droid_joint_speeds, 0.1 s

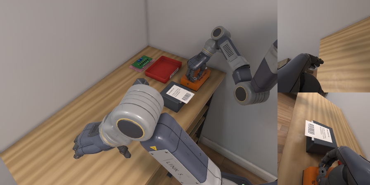R joints 37 14 26 93 33 -109 -89, 336 -413 74, 0 1 -100, 80 60 0, 17, tips 16 32 124, 24 63 125, 6 63 125, -10 43 56, -22 42 51. L joints -4 42 -3 99 -2 -104 6, 553 154 277, 0 0 -100, -100 0 0, 96, tips 15 12 123, 21 -106 124, 4 -106 125, -13 -107 122, -28 -104 102. Torso joints 698. Base. Camera 375 325 697, 26 -66 -71, -96 -28 -9

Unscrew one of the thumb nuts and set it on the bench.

[-0.20, -0.41, 0.14, 0.43, 0.10, 0.63, 0.91, 0.81, 0.000, -0.032, 0.006, 0.005, 0.022, 0.005, 0.000, 0.022, 0.005, 0.000, 0.000, 0.000, 0.000, 0.000, 0.000, 0.00, 0.00, 0.00, 0.00, 0.00, 0.00, 0.00, 0.00, 0.000, 0.000, 0.000, 0.000, 0.000, 0.000, 0.000, 0.000, 0.000, 0.000, 0.000, 0.000, 0.000, 0.000, 0.000, 0.000, 0.000, 0.000, 0.00]
